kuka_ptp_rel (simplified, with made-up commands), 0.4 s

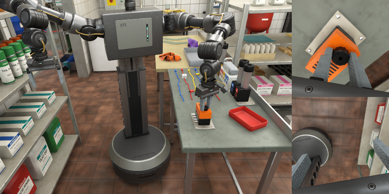R joints -19 121 16 123 -69 21 137, 376 -482 259, 0 0 -100, 0 -100 0, 110. L joints 97 25 -112 81 -72 9 159, 590 241 105, 0 0 -100, 22 -97 0, 28. Torso joints 761. Base. Camera 1328 -233 660, -84 20 -50, 25 97 -4

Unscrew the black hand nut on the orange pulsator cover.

R: PTP_REL {A1 -0.07, A2 0.12, A3 0.11, A4 0.07, A5 0.04, A6 0.04, A7 0.17}
L: PTP_REL {A1 -0.03, A2 0.12, A3 0.01, A4 -0.03, A5 0.08, A6 0.06, A7 -0.33}
L: GRIP(43.2)
